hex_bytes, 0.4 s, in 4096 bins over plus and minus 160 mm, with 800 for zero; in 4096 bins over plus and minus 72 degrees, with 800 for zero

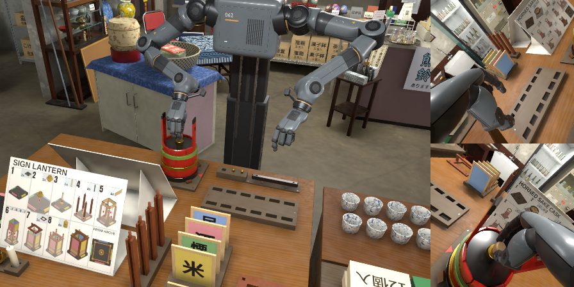R -122 738 1294, 1 100 -3, -27 -3 -96, 16, tips 17 29 123, 25 62 125, 6 61 124, -14 43 57. L 267 663 1108, 0 100 1, 67 0 75, 33, tips 17 -13 124, 27 -80 125, 6 -44 75, -13 -40 67. Base. Camera 938, 2 51 86, 100 -4 0

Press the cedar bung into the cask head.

8027FF87D7FE7F9800FD2800800800800800800800800800800800800800800800800800800A7F800800800800800800800800800800800800800800800
